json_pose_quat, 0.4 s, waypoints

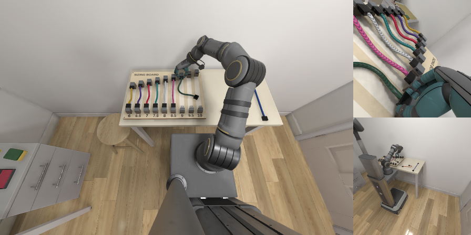R 536 128 851, -2 0 -100, -1 100 0, 20, tips 16 22 104, 18 55 105, 4 55 105. Base. Head 0 66. Camera -3 159 1415, 41 0 -91, 0 -100 0
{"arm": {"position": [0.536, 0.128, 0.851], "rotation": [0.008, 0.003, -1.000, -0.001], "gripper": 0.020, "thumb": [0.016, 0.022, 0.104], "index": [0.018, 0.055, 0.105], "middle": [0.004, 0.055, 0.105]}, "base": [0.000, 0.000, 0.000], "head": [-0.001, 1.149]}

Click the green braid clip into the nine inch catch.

{"arm": {"position": [0.547, 0.125, 0.851], "rotation": [0.003, 0.013, -1.000, 0.000], "gripper": 0.005, "thumb": [0.016, 0.048, 0.094], "index": [0.017, 0.036, 0.098], "middle": [0.004, 0.048, 0.102]}}
